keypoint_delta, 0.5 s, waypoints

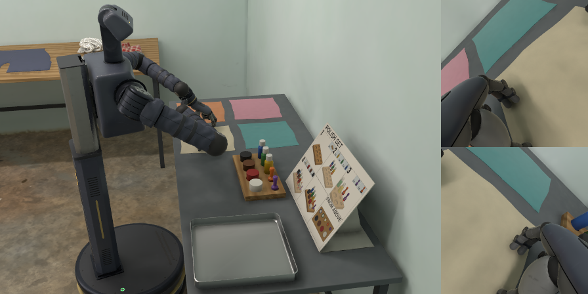R -71 1055 1804, 0 100 0, 98 0 20, 60, tips 15 9 124, 23 85 126, 6 84 125, -10 40 66, -21 39 60. L -92 1053 2006, 0 100 0, -100 0 0, 60, tips 15 -9 125, 24 -84 126, 6 -84 126, -10 -40 66, -22 -39 60. Base. Camera 1070, -1 50 86, 100 1 0

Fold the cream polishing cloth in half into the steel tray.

R500504500503500500494501499t500500500i500500500m500500501r500500501l501500500 L500505501495500500504499500t500499500i500500500r500500500l501500499 B500500501
